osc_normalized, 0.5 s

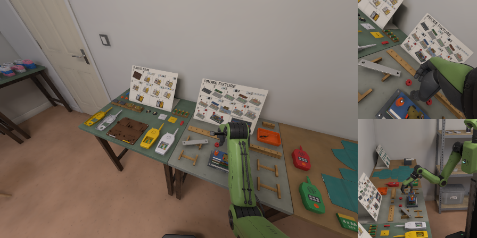R 567 -206 139, 1 0 -100, 98 -18 1, 35, tips 15 22 124, 24 72 125, 6 72 125, -10 41 66. Base. Camera 132 1 699, 73 2 -69, 2 -100 0

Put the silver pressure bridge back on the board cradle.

[0.298, 0.490, -0.131, -0.004, 0.005, 0.418, 0.17, 0.000, 0.000, 0.000, 0.000, 0.000, 0.000, 0.000, 0.000, 0.000, 0.000, 0.000, 0.000, 0.000, 0.000, 0.000]
